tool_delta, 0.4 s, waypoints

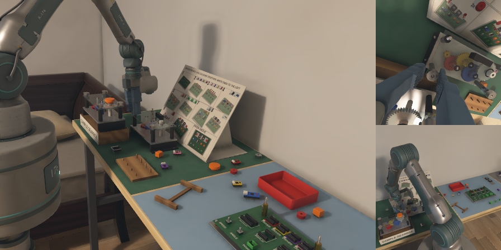R -187 460 1376, 9 99 -12, 61 -14 -78, 30. Base. Camera 1363, 2 35 94, 100 -5 0

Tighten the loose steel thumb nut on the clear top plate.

R500500501500499508486 B500500500
